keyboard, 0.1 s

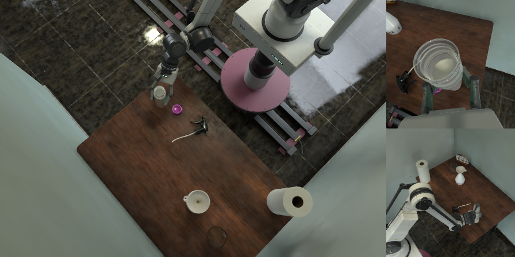R -134 1144 421, -29 75 -60, -93 -9 35, 48. Camera 1287, 1 97 25, 100 -1 0

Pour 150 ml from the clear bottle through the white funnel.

> d2 r3 s20 i2 j2 x5
